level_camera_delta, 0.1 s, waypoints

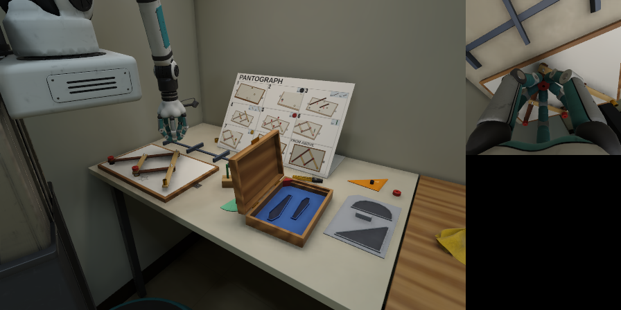R -238 386 989, 0 100 0, -41 0 -91, 18, tips 0 -16 146, 16 -5 146, 10 14 146, -11 14 146, -16 -5 146. Base. Camera 1266, -1 43 90, 100 2 0

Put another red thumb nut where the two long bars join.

R500508500500500500486t500504498i493503496m496494496r505494496l507503496 B500501500
